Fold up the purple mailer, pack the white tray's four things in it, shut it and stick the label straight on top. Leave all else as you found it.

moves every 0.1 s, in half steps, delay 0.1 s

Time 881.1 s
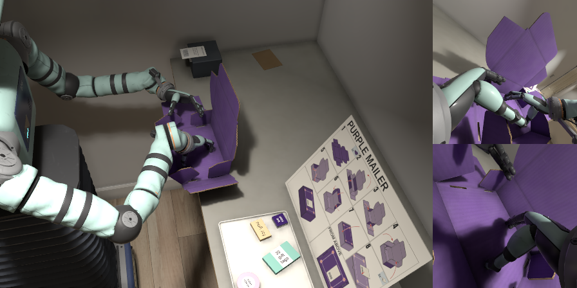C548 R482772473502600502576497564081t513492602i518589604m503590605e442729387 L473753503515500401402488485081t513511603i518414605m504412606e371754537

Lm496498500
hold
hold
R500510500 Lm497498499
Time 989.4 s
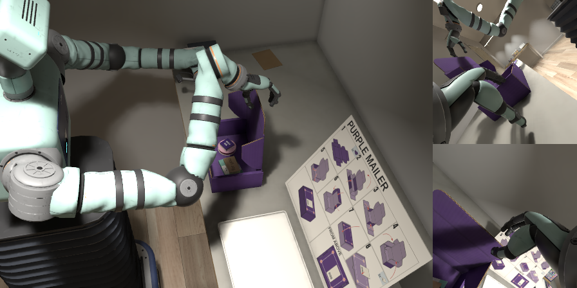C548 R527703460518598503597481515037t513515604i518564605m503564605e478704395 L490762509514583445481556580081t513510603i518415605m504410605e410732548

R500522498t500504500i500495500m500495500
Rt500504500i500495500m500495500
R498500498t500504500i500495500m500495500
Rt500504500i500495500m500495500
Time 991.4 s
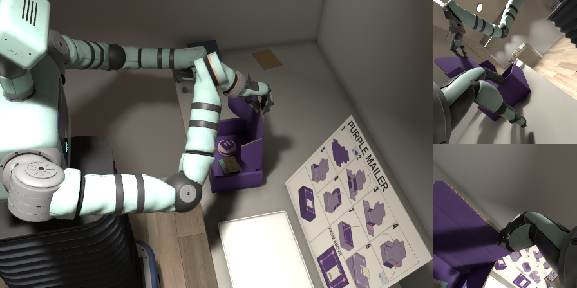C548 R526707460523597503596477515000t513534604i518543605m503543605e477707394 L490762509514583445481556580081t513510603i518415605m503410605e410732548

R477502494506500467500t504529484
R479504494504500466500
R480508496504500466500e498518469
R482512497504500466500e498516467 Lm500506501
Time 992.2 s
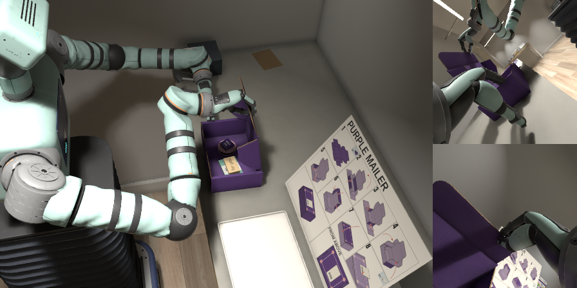C548 R518709459568573511572431511000t513535603i519544606m503545606e475717381 L490762509514583446481556580081t513510603i517415605m503410605e411732548

R493536497504500468500e492516478 Lm501505500
R496542497504500468500e491516482
R500544500504500468500e492516486
R500542500504500468500t504526485i497476487m496488494e491516492 Li502511502
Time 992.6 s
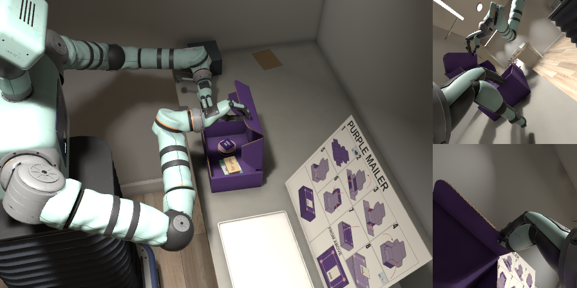C548 R516714458584552513552415508000t513536603i518545606m508545605e474720377 L490762509514583446480556580081t513510603i517415605m503411605e411732548

R500540498504500468500e491518496 Lm501504501
R502538498504500466500t504528484e489516502 Li501511502
R506540499504500466500t504529483i497478488e491516506
R509540498504500468500
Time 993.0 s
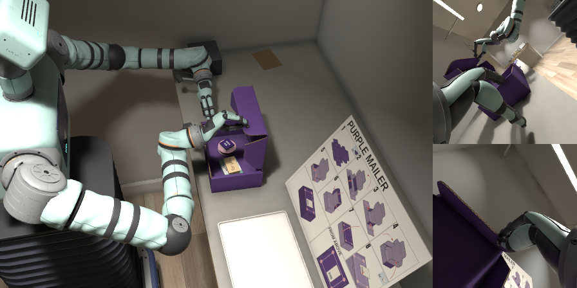C548 R516721459595528515528404504000t513533604i518543606m501544605e472724376 L490762509514583446480556580081t513510603i518415605m504411605e411732548

R511540498506502469500t504530483m504488493 Lm500504502
R510534500505500474500
hold
Rm504486493
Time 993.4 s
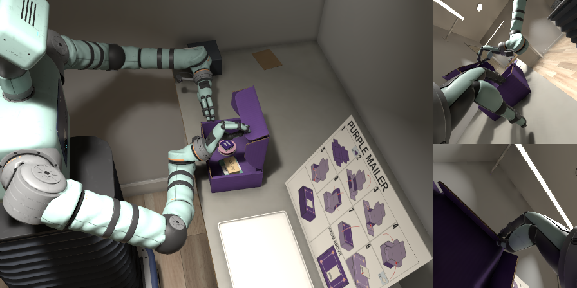C548 R517726459599505516505400501000t513533604i518544606m500546606e469728379 L490762509514583446480556580081t513510603i518415605m504410605e411732548

hold
R504508499
Rt502527486i498481491m502488494
R500500500498500512500t500512496i499492497m500495498 Lm500504501
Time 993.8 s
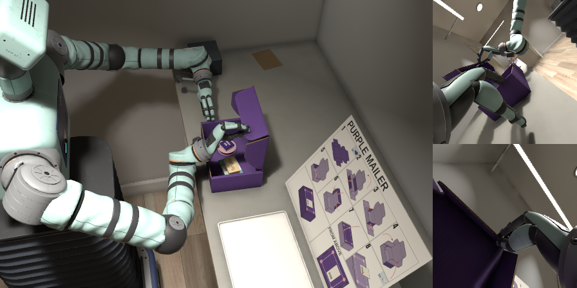C548 R517726459599505516505400501000t513533604i518544606m504546606e469728379 L490762509514583446480556580081t513510603i518415605m504410606e411733548

R498490500496500520500t500499500i501500500m499500500
R493476497497502528500t500499500i501501500m498501500
R485462495495502536500t500499500i500502500m499502500e511482484
R478450496495500538500t500498499i499502499m499503499e513478486 Lm499504501
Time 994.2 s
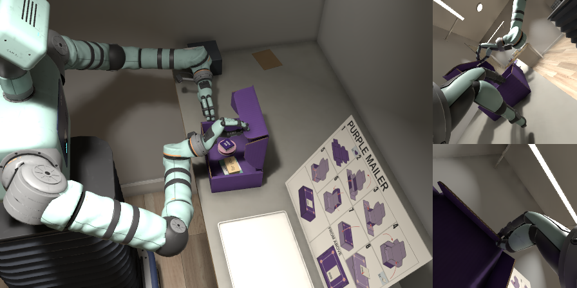C548 R515722458596524515524403504003t513531604i519547606m502547606e470726376 L490762509514583445480556580081t513510603i518415605m504410606e410733548

R473442495493500535500t500496500i500505500m500505500e507486493
R467448494493500535500t500490500i500514500m500509500e500498502 Li500511502m499504500
R461460492495500536500i500511499m501509500e493512513
R471476494497500524500i499506499
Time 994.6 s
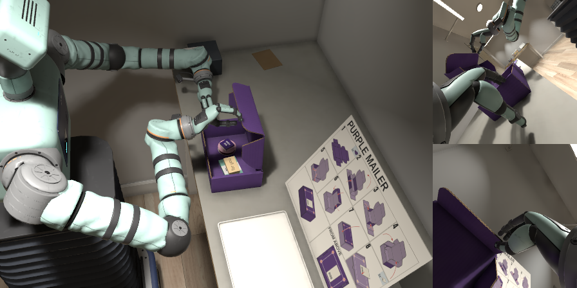C548 R509713457587547514546412508017t513525604i518555606m502554606e471725376 L490762509514583446481556580081t513510603i518415605m504411605e410732548

hold
Rm501501500
hold
R500498498500500500500t500498500i500501500m501501500
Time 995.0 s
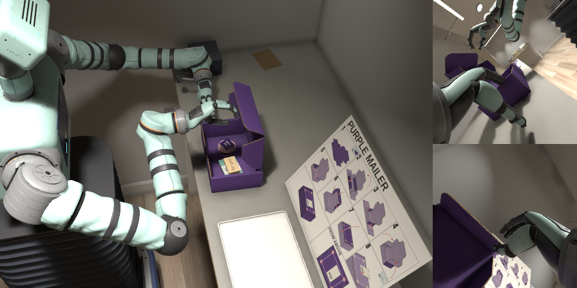C548 R506712457584553514552415509025t513521604i518558605m503558605e470726377 L490762509514583445481556580081t513510603i518415605m503411605e410732548

R501490504500494510500t500493500i500507500m500507500 Lm499504501
R502478513502488523500t500487500i500512500m500512500
R503472517503484529500t500483500i500516500m500516500
R504472519502484531500t500482500i500518500m500518500e512480512
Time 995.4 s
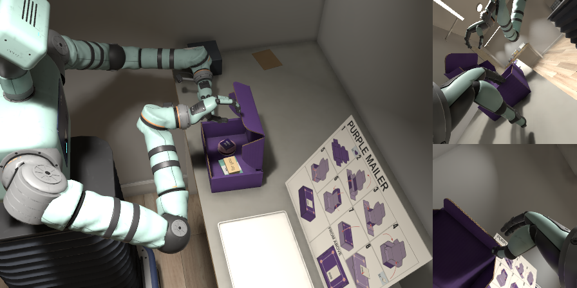C548 R506709459576562519561422512041t513513604i518566605m503567606e471725378 L490762509514583446481556580081t513510603i518415605m503411605e410732548

R505472517502484531500t500482500i500518500m500518500e514476513
R505472517504482531500t500485499i500514499m500515500
R504474519504482531500
R506476520502484531500i500503499m500504499
